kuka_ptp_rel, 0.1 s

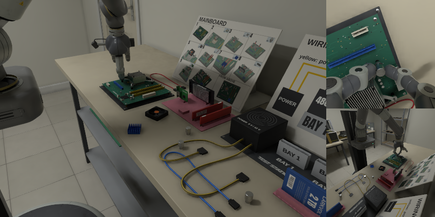R joints 26 40 60 119 -58 46 -18, 503 222 60, 7 16 -99, 39 91 17, 12, tips 0 -20 175, 30 115 164, 0 15 177, -30 117 163. Torso joints 699. Camera 143 -760 434, 44 76 -47, 86 -51 -2

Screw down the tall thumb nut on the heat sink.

PTP_REL {A1 -2.37, A2 -2.06, A3 -2.65, A4 0.57, A5 1.34, A6 -1.67, A7 9.39}
GRIP(0.0)
SET_index({index_x 0.0, index_y -2.4, index_z 0.6})
SET_ring({ring_x 0.0, ring_y -1.6, ring_z 1.4})
